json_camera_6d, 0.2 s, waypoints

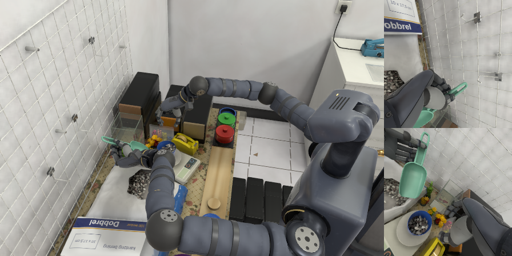R -97 -20 1291, -8 75 66, -99 -16 5, 44, tips 15 17 124, 24 76 125, 6 77 125, -9 40 66, -21 39 60. L -276 56 1121, -56 -64 53, 66 -73 -18, 0, tips 19 -40 124, 20 -53 125, 4 -51 126, -11 -49 120, -27 -51 109. Base. Camera 1044, 3 -74 -67
{"right": {"position": [-0.097, -0.020, 1.291], "rotation": [-0.144, 0.644, -0.752, -0.986, -0.157, 0.054], "gripper": 0.044, "thumb": [0.015, 0.017, 0.124], "index": [0.024, 0.076, 0.125], "middle": [0.006, 0.077, 0.125], "ring": [-0.009, 0.040, 0.066], "little": [-0.021, 0.039, 0.060]}, "left": {"position": [-0.276, 0.056, 1.121], "rotation": [-0.500, -0.249, -0.829, 0.659, -0.731, -0.178], "gripper": 0.000, "thumb": [0.019, -0.040, 0.124], "index": [0.020, -0.053, 0.125], "middle": [0.004, -0.051, 0.126], "ring": [-0.011, -0.049, 0.120], "little": [-0.027, -0.051, 0.109]}, "base": [0.000, 0.000, 0.000]}

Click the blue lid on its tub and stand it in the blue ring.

{"right": {"position": [-0.069, 0.030, 1.259], "rotation": [-0.144, 0.644, -0.751, -0.986, -0.157, 0.054], "gripper": 0.044, "thumb": [0.015, 0.017, 0.124], "index": [0.024, 0.075, 0.125], "middle": [0.006, 0.077, 0.125], "ring": [-0.010, 0.040, 0.065], "little": [-0.021, 0.039, 0.059]}, "left": {"position": [-0.320, 0.105, 1.070], "rotation": [-0.559, -0.275, -0.782, 0.676, -0.698, -0.237], "gripper": 0.000, "thumb": [0.017, -0.068, 0.110], "index": [0.020, -0.034, 0.115], "middle": [0.004, -0.044, 0.122], "ring": [-0.011, -0.045, 0.118], "little": [-0.027, -0.050, 0.108]}, "base": [0.000, 0.000, 0.000]}
